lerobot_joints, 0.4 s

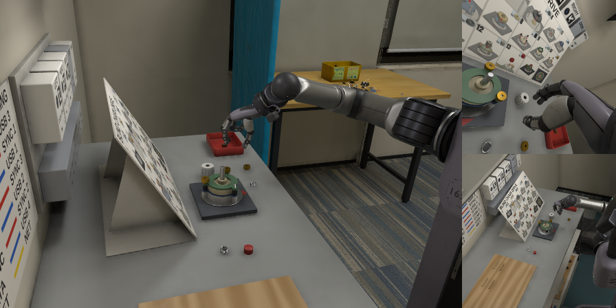R joints 112 120 85 125 -127 -82 55, 323 -507 126, 7 -9 -99, 60 -79 11, 34, tips 13 16 105, 20 62 106, 5 62 105, -8 34 56. Torso joints 657. Base. Camera 872 263 546, -51 -74 -43, -83 56 4
{"j1.pos": 111.9, "j2.pos": 120.4, "j3.pos": 84.6, "j4.pos": 124.9, "j5.pos": -127.4, "j6.pos": -82.3, "j7.pos": 54.7, "grip.pos": 42, "thumb_x.pos": 12.7, "thumb_y.pos": 16.0, "thumb_z.pos": 104.6, "index_x.pos": 20.2, "index_y.pos": 62.3, "index_z.pos": 105.7, "middle_x.pos": 5.4, "middle_y.pos": 62.3, "middle_z.pos": 105.3, "ring_x.pos": -8.1, "ring_y.pos": 34.1, "ring_z.pos": 55.7, "t1.pos": 657.5, "forward.pos": 0.0, "left.pos": 0.0, "turn_left.pos": 0.0}

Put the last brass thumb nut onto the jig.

{"j1.pos": 116.1, "j2.pos": 133.2, "j3.pos": 89.2, "j4.pos": 108.7, "j5.pos": -90.7, "j6.pos": -70.0, "j7.pos": -14.7, "grip.pos": 42, "thumb_x.pos": 12.6, "thumb_y.pos": 16.1, "thumb_z.pos": 104.5, "index_x.pos": 20.2, "index_y.pos": 62.2, "index_z.pos": 105.7, "middle_x.pos": 5.2, "middle_y.pos": 62.7, "middle_z.pos": 105.2, "ring_x.pos": -8.1, "ring_y.pos": 33.8, "ring_z.pos": 55.2, "t1.pos": 656.9, "forward.pos": 0.1, "left.pos": 0.0, "turn_left.pos": 0.0}
